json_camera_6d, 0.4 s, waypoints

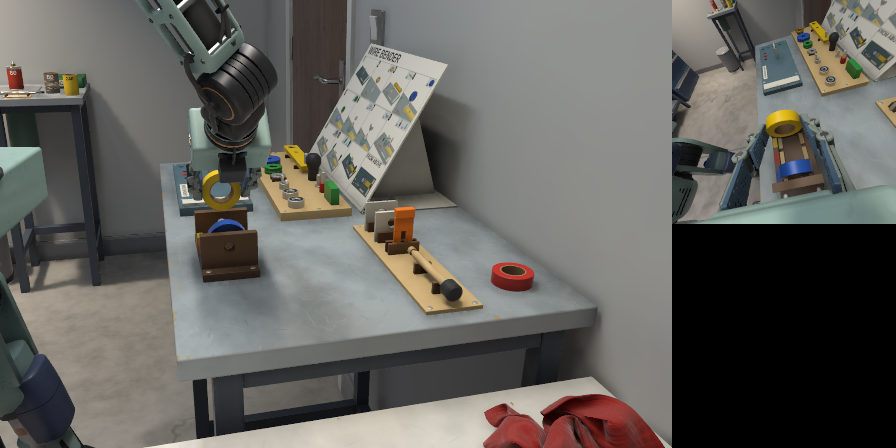R -168 -56 949, -22 34 91, 96 -8 26, 57. Base. Camera 392, 2 -94 -35
{"arm": {"position": [-0.168, -0.056, 0.949], "rotation": [-0.163, -0.937, 0.308, 0.962, -0.081, 0.261], "gripper": 0.057}, "base": [0.000, 0.000, 0.000]}

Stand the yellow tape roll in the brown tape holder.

{"arm": {"position": [-0.167, -0.011, 0.965], "rotation": [-0.171, -0.933, 0.317, 0.959, -0.083, 0.271], "gripper": 0.052}, "base": [0.000, 0.000, 0.000]}
